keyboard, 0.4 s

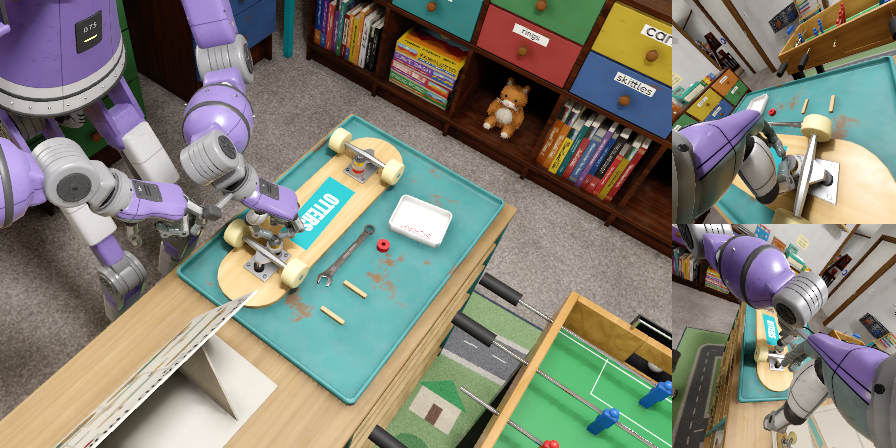R -198 789 566, 0 100 0, 92 0 40, 74, tips 15 2 124, 23 91 125, 6 91 125, -10 40 66. L -28 900 647, 0 100 0, -99 0 -10, 2, tips 17 -34 106, 19 -57 108, 7 -45 62, -11 -43 56. Base. Camera 967, 7 79 60, 100 -9 0

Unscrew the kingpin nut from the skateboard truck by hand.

L> d2 f1 s1 e29 z5 thumb -1 7 2 index -1 -6 2
